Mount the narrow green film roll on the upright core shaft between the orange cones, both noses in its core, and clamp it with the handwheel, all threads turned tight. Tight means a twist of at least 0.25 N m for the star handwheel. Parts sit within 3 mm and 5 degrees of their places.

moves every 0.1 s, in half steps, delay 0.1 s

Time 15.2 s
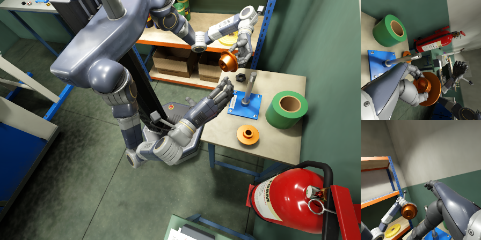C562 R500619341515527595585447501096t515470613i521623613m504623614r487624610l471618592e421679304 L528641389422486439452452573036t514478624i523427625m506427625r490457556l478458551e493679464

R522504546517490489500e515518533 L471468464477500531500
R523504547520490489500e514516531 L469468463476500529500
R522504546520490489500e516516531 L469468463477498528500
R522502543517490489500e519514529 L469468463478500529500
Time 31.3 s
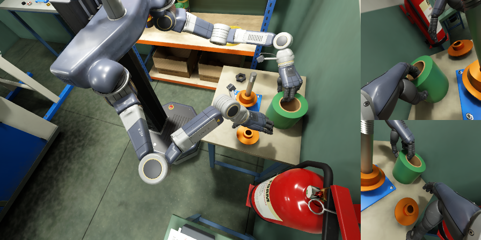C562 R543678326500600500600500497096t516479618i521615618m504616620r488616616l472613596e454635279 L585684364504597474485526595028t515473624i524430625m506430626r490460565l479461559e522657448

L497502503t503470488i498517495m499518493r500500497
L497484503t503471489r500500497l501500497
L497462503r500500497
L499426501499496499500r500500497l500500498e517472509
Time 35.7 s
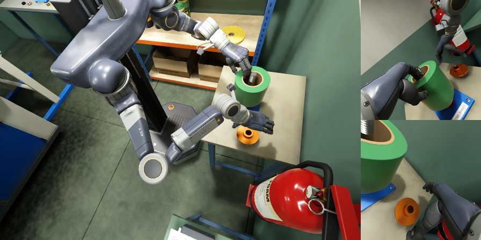C562 R543678326500600500600500497096t516479618i521615618m504616620r488616616l472613596e454635279 L538659381532589467438546564029t515474624i524431626m507431627r490457556l478458550e494671478

L496520501
L496512501
L497500500
hold
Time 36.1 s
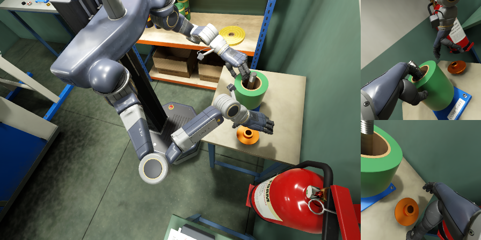C562 R543678326500600500600500497096t516479618i521615618m504616620r488616616l472613596e454635279 L538664381533589467438547563029t515474624i524431626m507431627r490457556l478458550e489674479

hold
hold
Rt500500501i501499501r500498501
R497498500t500503503i502496504m501497502r499481503l500492505
Rt501506504i502491505m502494503r500442492l503461511 Lt505468488i499516495
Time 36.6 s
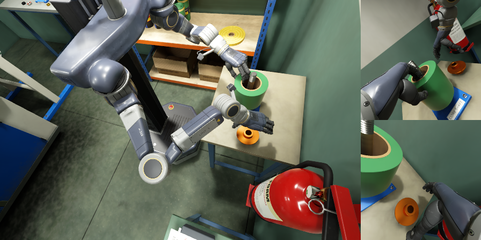C562 R543678326500600500600500497096t516479619i522615620m504615621r487611618l472611597e454635279 L538664381533589467438546563029t515474624i524431626m507431626r490457556l478458550e490674479

Rt499508504i502491504m502492504r502429462l506433492
Rt499507503m501494504r503450449l506438463
Rr502482461l504468455
Rl501494473
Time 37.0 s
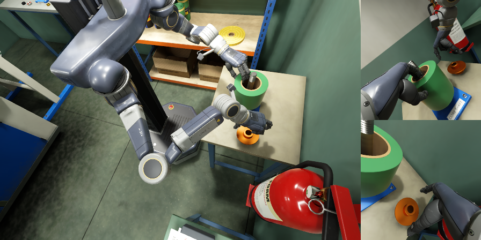C562 R543678326500600500600500497096t516487623i523602626m506607625r490540571l478538570e454635279 L538664381533589467438546564029t516474624i524431626m507431626r490457556l478458550e490674479

Rr500500495l501501490
R497500500t499504501i500499500m500495500l500500496 L499500501500500500500t504475492i499512497m498515494
R497512500t499511502i500491500m500488500 Lt501491498i500504499m499505498
R499526501t500510501l500500499 Lt500501500i500499500m500499500
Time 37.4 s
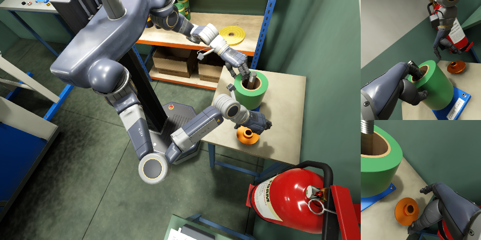C562 R542679326500600500600500497092t515493624i523597627m506601626r490540566l478539560e454636279 L538664381532589467438545564029t516475624i524430626m507430627r490457556l478458550e490673479

R499540501t500512500i500494498m500489499 L500498500t500502500i500498500m500498500
R499548501t500510500i500493499m501489500 L499494501t500504500i500498500m500497500
R497546500t500510500i500490500m501488500e494520506 L496478501t500504500i500497500m500497499
R499540501t500504500i500497500m500498500e496516504 L496458504t500506500i500495500m499496499r500502504l500502504
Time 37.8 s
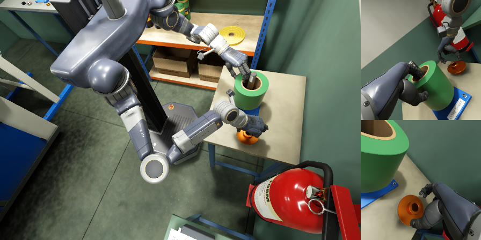C562 R543689326500600500600500497065t515506625i523586625m507586626r490540566l478539560e452641280 L538662381532589467438546564037t516478624i524426626m508426627r490457556l478458550e492673478

R499532501t501514499i500493500m500494499r500501498l501500498e499514504 L500440514501500501500t500503500i500497499m499498498r500501503l500501503
R499524501t500503500i500498500m500497500r500501500l501500500 L507434527504502504500i500501499m499500499r500502507l501502505
R499510501t500501500m500498500 L518458555510506507500i500502500r500501504l501501502
Rm500499500r500500501l500500501 L528490581515510510500m500501500r500500504l500500502
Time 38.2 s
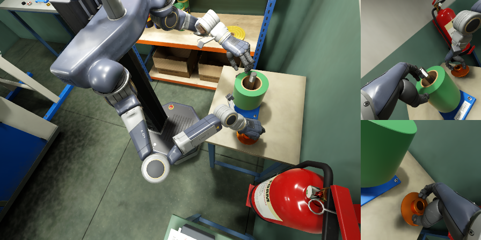C562 R543694326500600500600500497054t515513625i523582626m507582625r490541566l479539559e452643281 L540651388529591470438542567042t516481624i524425625m506425625r490459562l479460555e501663483

R497498503 L533506591515510513500r500500502l500500502e468466562
L531514590517510514500i500501500r500500502
L528536578521512516500r500500502
L525560560522512517500r500500502l500500502
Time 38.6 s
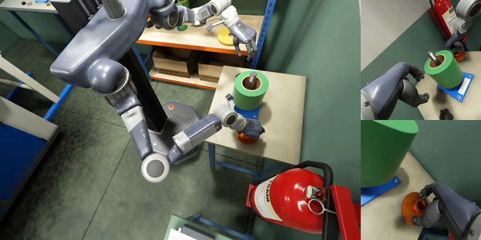C562 R542694327500600500600500497055t515512625i523582626m506582625r490541566l479539560e452643281 L547655407517597481441525576041t516481624i524426625m507425625r490459565l478460557e495657494

L515580536520512517500r500501501
L507592516518510516500r500501501e492512497
L503590503517508512500l501500501e496510493
L499582499515508510500e500512489
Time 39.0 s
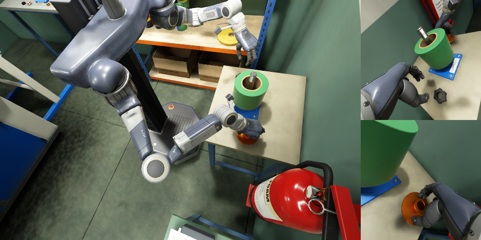C562 R543694327500600500600500497055t515512625i523582626m506582625r490541566l479539560e452643281 L549675413504600494445507583041t516481624i524426625m507425625r490460566l478460559e492659494

L499562499511506509500e503510492
L499540499507504504500
L499518499
hold
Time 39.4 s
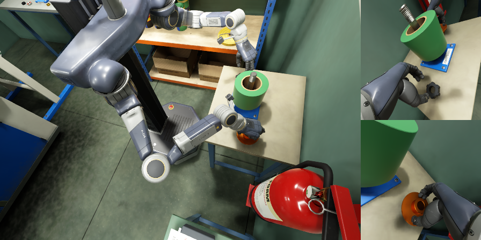C562 R543694327500600500600500497055t515512625i523582626m506582625r490541566l479539560e452643281 L549685413500600500448500585041t516481624i524426625m507425625r490460566l479460559e492661492

hold
R499500499t500504500i500496500m500496500 Lt499504500i500495500m500495500
Rt500512500i500488500m500488500 Lt499513500i500487500m500487500
R497502500m500488500 Lt500520500i500479500m500480500
Rt500511500i500487500 Lt500519500i500481500m500482500
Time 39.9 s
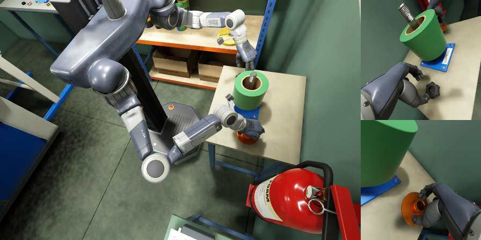C562 R543694326500600500600500497041t515519625i523575626m506575625r490541566l479539560e452643281 L549685413500600500448500585058t515489624i524417626m507416625r490460566l479460559e492661492

R497502500t500501500i500498500m500499500
R497504500t501513497i499495498m500494498r500500498l500500499
Rt502526493i499489497m499489496r500500497l501500497
R497500500t503534488i498485495m499484494
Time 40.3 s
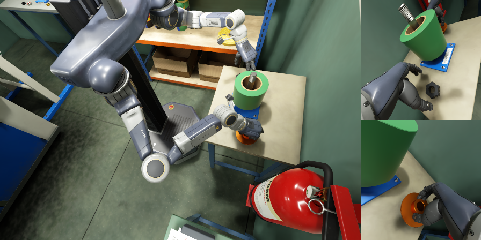C562 R542695326500600500600500497037t515520625i523571625m506573625r490541565l478539559e452644281 L549685413500600500448500585088t515505624i524401626m507402625r490460566l479460559e492661492

R499482501t503532489r500500497l501501497
R500458500t503533489i498483496m500483495r500500497
R500426500500496500500m500483494l500500498
R497402500500494500500t502532489r500500497l500500498e513446487
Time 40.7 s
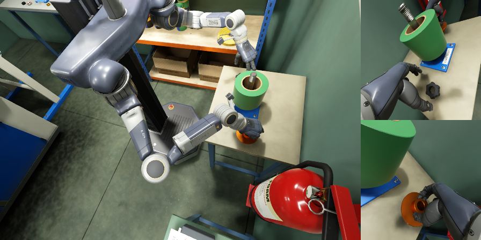C562 R543689326500600500600500497035t516522624i524571625m505573625r490540561l479540556e453640280 L549685412500600500448500585088t515505624i524401626m507402625r490460566l479460559e492661492

R499392501499492499500e513440487
R499390501500492500500i498483495r500501497l500501498e514442492
R499392501500492500500e510448493
R499392499500490500500e510448496
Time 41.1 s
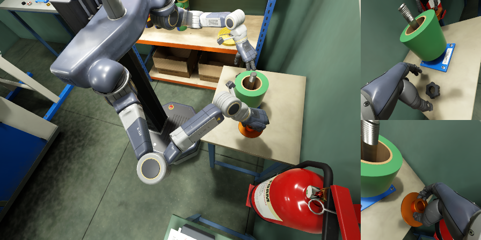C562 R543666326500600500600500503035t516522624i524571626m505573625r490541558l478540553e455628277 L549685413500600500448500585088t515505624i524401626m507402625r490460566l479460559e492661492

R499394499500490500500r500501498l500501498e513442499
R499394501500490500500e517444503
R499392504500490500500e518448507
R498394510500490500500i497483495m500482494r499501499e520448512
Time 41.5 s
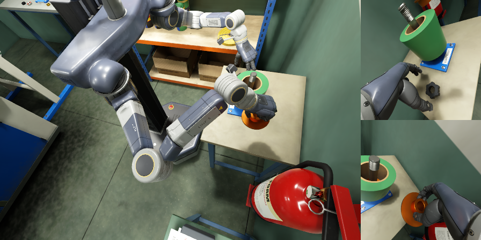C562 R543644327500600500599500511035t515522624i525571625m505573625r490542556l478541551e458616278 L549685413500600500448500585088t515505624i524401626m507402625r490460566l479460559e492661492

R501408533500490500500e527446519
R503430561500488500500e539456529
R509458584500488500500e550472538
R510490599500490500500e550482540
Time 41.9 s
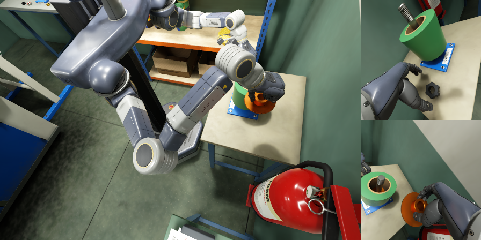C562 R544626336500600500598500519035t515522624i524571625m505572626r489542556l478542551e466606284 L549685412500600500448500585088t515505624i524401626m507402625r490460566l479460559e492661492

R508508603500490500500e552490545
R508510601500492500500e552496547
R508510595501492499500e549496550
R507510588501492499500e542496549
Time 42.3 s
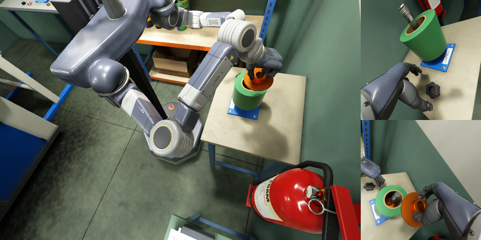C562 R546628358499600500597501526035t515522624i524571625m505572626r489542556l478542551e477604294 L549685413500600500448500585088t515505624i524401626m507402625r490460566l479460559e492661492

R505506565499494499500e532494542
R502502542499496499500e521500527
R500498520e510502513
Re503502503
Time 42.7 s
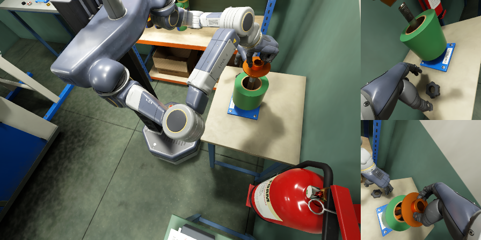C562 R548630372500600499595500530035t515522624i524571625m505572626r489542556l478542551e482604301 L549685413500600500448500585088t515505624i524401626m507402625r490460566l479460559e492661492

hold
hold
hold
hold
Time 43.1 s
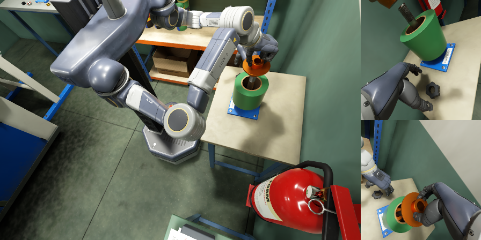C562 R548630372500600500595500530035t515522624i524571625m505572626r489542556l478542551e482604301 L549685413500600500448500585088t515505624i524401626m507402625r490460566l479460559e492661492

R497508500
R496518499499500499500
R496520499
R497520500499500499500
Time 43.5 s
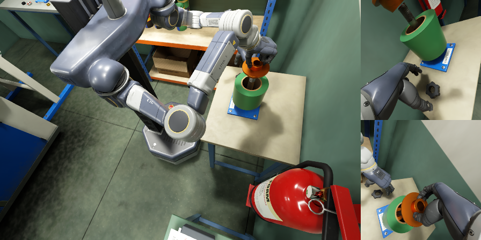C562 R548634372501600499595500530035t515522624i524571625m505572626r489542556l478542551e482606300 L549685413500600500448500585088t515505624i524401626m507402625r490460566l479460559e492661492

R497526500e497512494
R496538499e497516494
R497552497e496528490
R497562500e497534491
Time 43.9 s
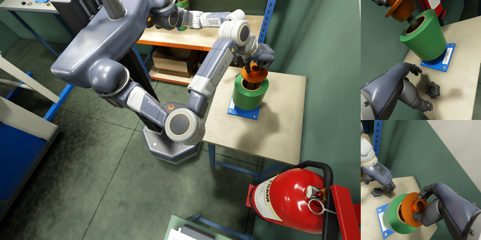C562 R548643372501600498595500530035t515522624i524571625m505572626r489543556l478542551e482610299 L549685413500600500448500585088t515505624i524401626m507402625r490460566l479460559e492661492

R497558500e499530496
R496544499
R496530499
R497520500
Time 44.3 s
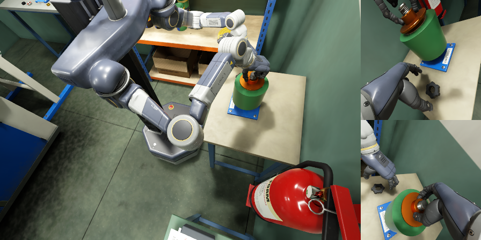C562 R548654371501600498595499530035t515522624i524571625m505572626r489543556l478542551e481616297 L549685413500600500448500585088t515505624i524401626m507402625r490460566l479460559e492662492

hold
R496500501
hold
hold
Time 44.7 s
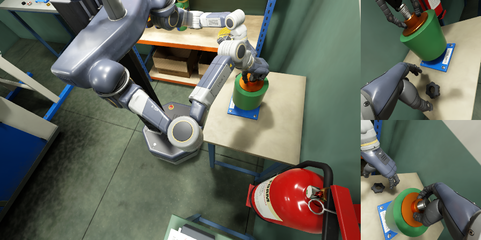C562 R548655371501600498595499530035t515521624i524570625m505572626r489543556l478542551e481616297 L549685413500600500448500585088t515505624i524401626m507402625r490460566l479460559e492662492

R497500500t501517496i498491498m501491497 L499510499t500494500i500504500m500505500
Rt501500500i500499500m500499500 L497522500
R497498500t500499500i500502500m500501500 L497532500t500495500i500504500m500505500
R497494500t500498500i500503500m500503500 L497540500t500495500i500504500m500505500
